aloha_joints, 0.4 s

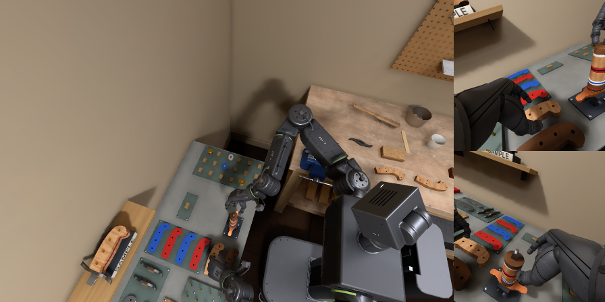R joints 104 48 -107 132 49 -60 109, 465 -62 145, 5 39 -92, 100 -5 3, 23, tips 13 15 104, 13 64 106, 5 37 61, -9 34 53, -18 34 48. L joints 107 58 -124 128 42 -37 96, 474 123 83, 0 -40 -92, -99 12 -5, 24, tips 13 -14 104, 13 -64 106, 6 -36 62, -8 -34 55, -18 -33 50. Torso joints 741. Base. Camera 409 237 1122, 14 -50 -86, -97 -25 -1
[1.862, 1.009, -2.168, 2.232, 0.729, -0.646, 1.682, 0.29, 0.013, -0.014, 0.104, 0.013, -0.064, 0.106, 0.006, -0.036, 0.062, -0.008, -0.034, 0.055, -0.018, -0.033, 0.050, 1.820, 0.838, -1.866, 2.311, 0.863, -1.053, 1.900, 0.29, 0.013, 0.015, 0.104, 0.013, 0.064, 0.106, 0.005, 0.037, 0.061, -0.009, 0.034, 0.053, -0.018, 0.034, 0.048, 0.741, 0.000, 0.000, 0.000]

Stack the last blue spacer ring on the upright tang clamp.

[1.857, 1.008, -2.168, 2.230, 0.723, -0.645, 1.684, 0.29, 0.013, -0.014, 0.104, 0.013, -0.065, 0.106, 0.006, -0.036, 0.062, -0.008, -0.034, 0.055, -0.018, -0.033, 0.050, 1.797, 1.122, -1.991, 2.184, 0.910, -0.752, 1.541, 0.29, 0.012, 0.014, 0.104, 0.013, 0.064, 0.106, 0.005, 0.037, 0.063, -0.009, 0.034, 0.055, -0.018, 0.034, 0.049, 0.742, 0.000, 0.000, 0.000]
